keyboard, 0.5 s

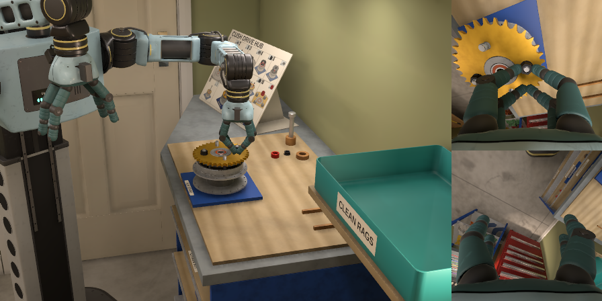R -277 414 1045, 0 100 0, 72 0 69, 112, tips 19 -66 131, 19 66 131, -19 66 131, -19 -66 131. L 32 649 1453, -1 100 -6, 100 0 -5, 13, tips 19 14 130, 19 -15 131, -19 -6 128, -19 6 128. Base. Camera 785, 0 41 91, 100 0 0

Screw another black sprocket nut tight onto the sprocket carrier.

L> a12 w15 e63 j1 x13
